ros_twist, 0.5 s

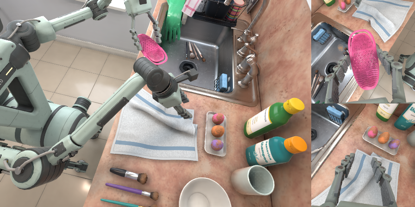R 759 64 87, 57 17 -80, 30 -95 0, 50. L 569 295 118, 46 -45 -77, -71 -71 0, 77. Camera 655 -224 591, 0 48 -88, 97 21 11

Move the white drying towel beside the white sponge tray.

right_twist: {linear: {x: -0.032, y: 0.039, z: -0.001}, angular: {x: -0.02, y: 0.05, z: 0.23}}
right_gripper: {position: 0.050}
left_twist: {linear: {x: 0.000, y: 0.000, z: 0.000}, angular: {x: 0.00, y: 0.00, z: 0.00}}
left_gripper: {position: 0.068}
